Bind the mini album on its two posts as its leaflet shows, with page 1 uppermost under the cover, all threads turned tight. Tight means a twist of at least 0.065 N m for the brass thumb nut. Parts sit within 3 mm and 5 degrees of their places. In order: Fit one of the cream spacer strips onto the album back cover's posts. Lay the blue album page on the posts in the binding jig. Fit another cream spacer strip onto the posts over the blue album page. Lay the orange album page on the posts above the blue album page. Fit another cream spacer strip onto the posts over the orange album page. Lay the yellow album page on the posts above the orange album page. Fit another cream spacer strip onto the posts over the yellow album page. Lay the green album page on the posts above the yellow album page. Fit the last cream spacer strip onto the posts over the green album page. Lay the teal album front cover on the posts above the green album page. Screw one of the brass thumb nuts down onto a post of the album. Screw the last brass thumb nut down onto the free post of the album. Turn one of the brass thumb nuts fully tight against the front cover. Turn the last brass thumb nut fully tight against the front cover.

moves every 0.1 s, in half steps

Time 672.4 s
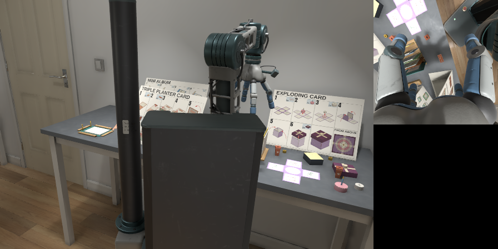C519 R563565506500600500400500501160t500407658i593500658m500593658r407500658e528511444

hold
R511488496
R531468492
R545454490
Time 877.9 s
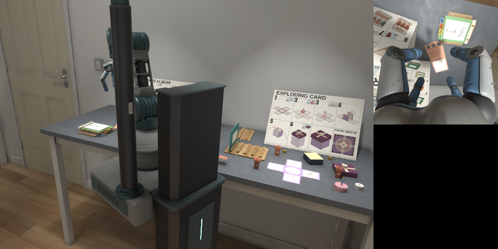C519 R411572605496599512448487584088t500447658i555500658m500554658r444500658e450513535

R615444489511434490500t500512500i488500500m500488500r512500500
R616450488511434490500t500513500i488500500m500488500r512500500
R621458488510436489500t500513500i487500500m500487500r513500500
R625464487512438488500t500513500i487500500m500487500r513500500
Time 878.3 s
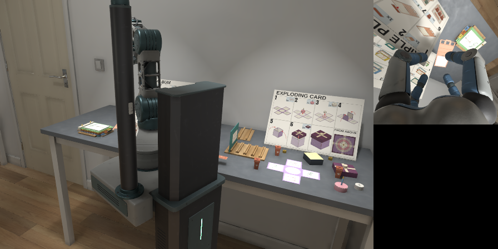C519 R436561602495598519414486549057t500463658i541500658m500540658r459500658e463510524

R621470484511438486500t500513500i487500500m500487500r513500500
R625476482510440484500t500511500i487500500m500487500r513500500
R626484481509444482500i488500500m500494500r512500500
R626490480509448482500i494500500m500494500r506500500
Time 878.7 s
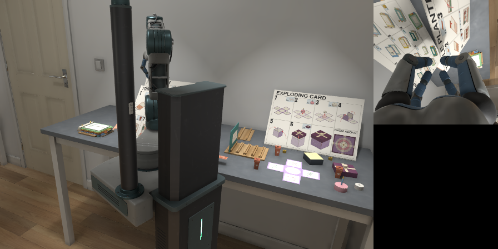C519 R462556598496597525400494506029t500477658i526500658m500525658r474500658e475510513

R625496478508454480500t500503499i497500499m500497499r503500499
R626502475507458481500t500501500i498500500m500497500r502500500
R621510471505464482500i498500500r502500500
R624516467504472485500e527502465
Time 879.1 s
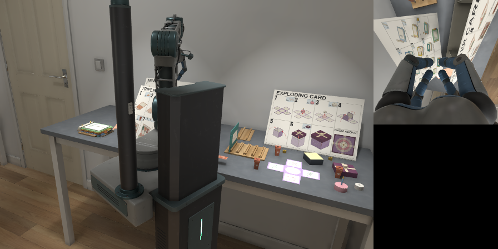C519 R488556592500596529404508475024t500479658i522500658m500522658r478500658e482511504

R619522467503484488500m500499500e523502469
R616530464502496490500
R615536462501500493500
R613540459501502493500
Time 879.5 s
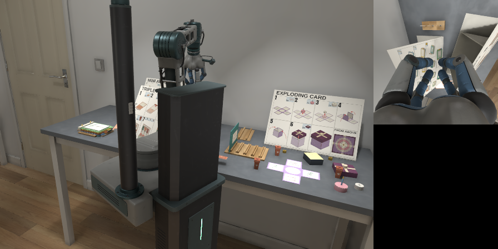C519 R514562585505595531406515468024t500479658i521500658m500522658r478500658e486511498

R610546456500502491500
R604550454500500491500
R604552452500500491500
R603556451501502493500
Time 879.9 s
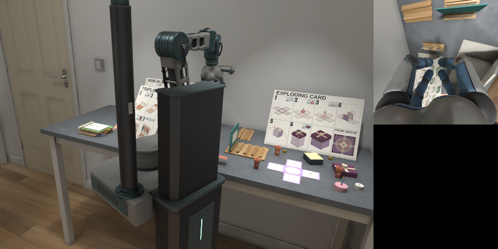C519 R534571576509595531407519468024t500479658i521500658m500521658r478500658e488511496

R598560451499502494500
R596564450499500494500
R594566450
R586566452
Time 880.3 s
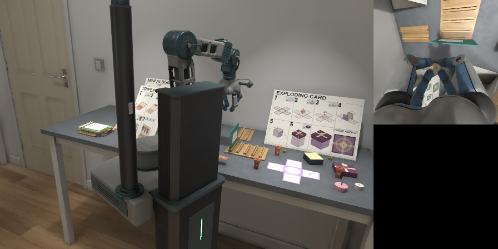C519 R557586564513594531408523468024t500479658i521500658m500521658r478500658e496510497

R566556462501502497500
R543544475
R519524489
R505508496
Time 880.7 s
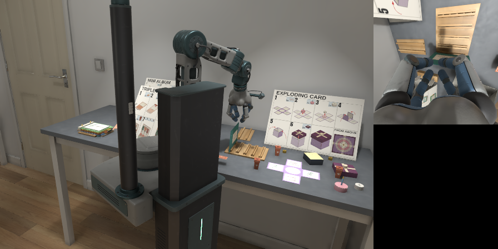C519 R567596558514594531408524469024t500479658i521500658m500521658r478500658e503510499

hold
hold
hold
R491514504
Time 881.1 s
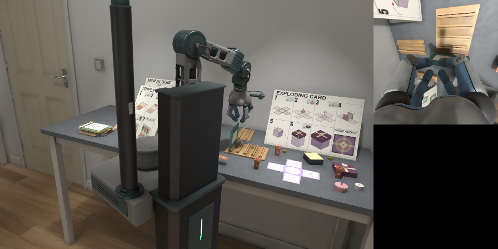C519 R567596558514594531408524469024t500479658i521500658m500521658r478500658e503510498

R483530506
R481548507500498500500
R484556508
R489552505
